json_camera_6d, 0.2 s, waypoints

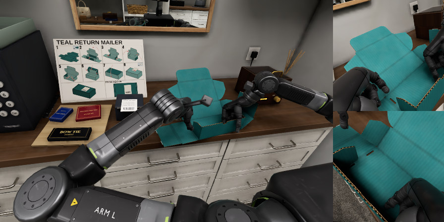R 265 66 725, -12 99 12, -67 -17 73, 35, tips 16 9 127, 16 73 129, 7 45 63, -10 43 56, -22 42 51. L 92 34 640, 36 65 67, -10 74 -66, 37, tips 16 -11 123, 15 -82 124, 6 -43 73, -10 -40 65, -21 -39 59. Base. Camera 485, 6 -81 -58
{"right": {"position": [0.265, 0.066, 0.725], "rotation": [-0.736, -0.009, -0.677, -0.666, -0.170, 0.726], "gripper": 0.035, "thumb": [0.016, 0.009, 0.127], "index": [0.016, 0.073, 0.129], "middle": [0.007, 0.045, 0.063], "ring": [-0.010, 0.043, 0.056], "little": [-0.022, 0.042, 0.051]}, "left": {"position": [0.092, 0.034, 0.640], "rotation": [0.929, -0.171, -0.327, -0.096, 0.743, -0.663], "gripper": 0.037, "thumb": [0.016, -0.011, 0.123], "index": [0.015, -0.082, 0.124], "middle": [0.006, -0.043, 0.073], "ring": [-0.010, -0.040, 0.065], "little": [-0.021, -0.039, 0.059]}, "base": [0.000, 0.000, 0.000]}

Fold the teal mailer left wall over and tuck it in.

{"right": {"position": [0.266, 0.073, 0.727], "rotation": [-0.740, -0.008, -0.672, -0.664, -0.150, 0.733], "gripper": 0.035, "thumb": [0.015, 0.011, 0.127], "index": [0.016, 0.082, 0.128], "middle": [0.007, 0.044, 0.063], "ring": [-0.011, 0.042, 0.056], "little": [-0.021, 0.041, 0.051]}, "left": {"position": [0.058, 0.071, 0.635], "rotation": [0.899, -0.050, -0.434, -0.230, 0.790, -0.568], "gripper": 0.040, "thumb": [0.015, -0.010, 0.115], "index": [0.015, -0.084, 0.115], "middle": [0.006, -0.043, 0.074], "ring": [-0.010, -0.040, 0.066], "little": [-0.021, -0.039, 0.060]}, "base": [0.000, 0.000, 0.000]}
